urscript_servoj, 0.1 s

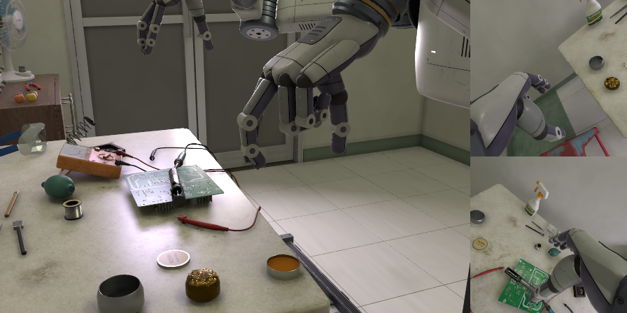R joints 81 45 -55 105 60 -97 49, 588 -209 1063, 0 0 -100, 100 0 0, 96, tips 15 -12 123, 21 106 124, 4 106 125, -13 107 122, -28 104 102. L joints 58 46 -37 111 50 -97 40, 573 249 994, 0 0 -100, -100 2 0, 83, tips 15 1 124, 24 -98 125, 6 -96 125, -10 -40 66, -21 -39 60. Torso joints 630. Camera 799 686 1147, -32 -89 -31, -94 34 -2
servoj([1.4110, 0.7783, -0.9601, 1.8344, 1.0428, -1.6878, 0.8500]) # right
rq_move(0) # right
set_thumb([0.015, -0.012, 0.123]) # right
set_index([0.021, 0.106, 0.124]) # right
set_middle([0.004, 0.106, 0.125]) # right
set_ring([-0.013, 0.107, 0.122]) # right
set_little([-0.028, 0.104, 0.102]) # right
servoj([1.0159, 0.8087, -0.6429, 1.9447, 0.8760, -1.6926, 0.7011]) # left
rq_move(35) # left
set_thumb([0.015, 0.001, 0.124]) # left
set_index([0.024, -0.098, 0.125]) # left
set_middle([0.006, -0.096, 0.125]) # left
set_ring([-0.010, -0.040, 0.066]) # left
set_little([-0.021, -0.039, 0.060]) # left
set_torso([0.630])

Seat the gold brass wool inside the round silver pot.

servoj([0.9772, 0.7676, -0.6820, 1.9219, 0.8331, -1.6253, 0.6753]) # left
rq_move(52) # left
set_thumb([0.015, -0.004, 0.125]) # left
set_index([0.024, -0.093, 0.126]) # left
set_middle([0.006, -0.092, 0.125]) # left
